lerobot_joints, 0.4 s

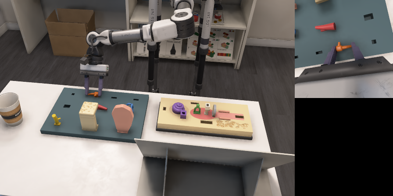R joints -8 95 101 100 121 81 -97, 756 -334 36, 55 0 -83, 0 -100 0, 46. Torso joints 517. Base. Camera 1654 15 813, -75 -10 -65, -13 99 0
{"j1.pos": -8.4, "j2.pos": 95.0, "j3.pos": 101.0, "j4.pos": 99.6, "j5.pos": 120.8, "j6.pos": 80.8, "j7.pos": -96.9, "grip.pos": 41, "t1.pos": 517.3, "forward.pos": 0.0, "left.pos": 0.0, "turn_left.pos": 0.0}

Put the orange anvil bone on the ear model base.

{"j1.pos": -9.3, "j2.pos": 97.7, "j3.pos": 98.0, "j4.pos": 100.3, "j5.pos": 117.6, "j6.pos": 82.6, "j7.pos": -95.1, "grip.pos": 32, "t1.pos": 517.4, "forward.pos": 0.0, "left.pos": 0.0, "turn_left.pos": 0.0}
